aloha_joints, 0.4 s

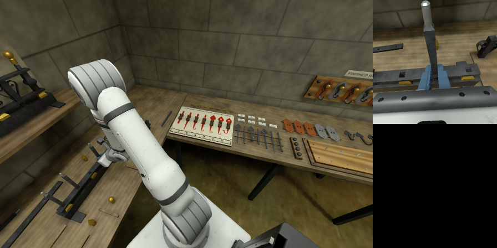R joints 1 39 133 -29 -48 5, 600 72 111, 75 35 -56, 43 -90 0, 11. Torso joints 539. Base. Camera -22 89 774, 48 -53 -70, -74 -67 0
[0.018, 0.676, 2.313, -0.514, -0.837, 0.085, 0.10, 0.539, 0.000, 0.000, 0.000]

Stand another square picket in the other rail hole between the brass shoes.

[0.018, 0.677, 2.313, -0.514, -0.839, 0.084, 0.24, 0.539, 0.000, 0.000, 0.000]
